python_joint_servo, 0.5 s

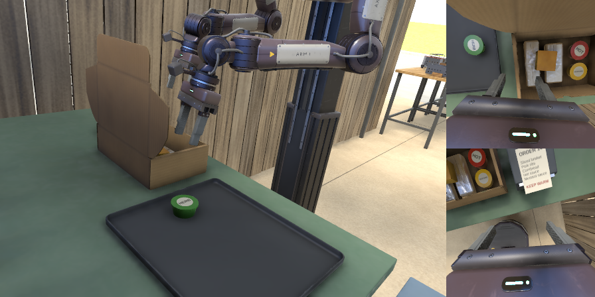R joints -33 10 -5 122 -11 -73 21, 333 -205 150, 26 0 -97, 0 -100 0, 110. L joints -1 6 -26 93 6 -75 20, 464 101 118, 26 0 -97, 0 -100 0, 64. Torso joints 946. Base. Camera 843 757 408, -56 -74 -39, -82 56 11
right.servo_j([-0.576, 0.178, -0.086, 2.125, -0.189, -1.267, 0.372])
right.gripper.move(0.110)
left.servo_j([-0.025, 0.110, -0.451, 1.622, 0.113, -1.313, 0.357])
left.gripper.move(0.064)
torso.move(0.946)
base.move(0.000, 0.000, 0.000)

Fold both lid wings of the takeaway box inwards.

right.servo_j([-0.576, 0.179, -0.087, 2.125, -0.188, -1.267, 0.373])
base.move(0.000, 0.001, 0.032)
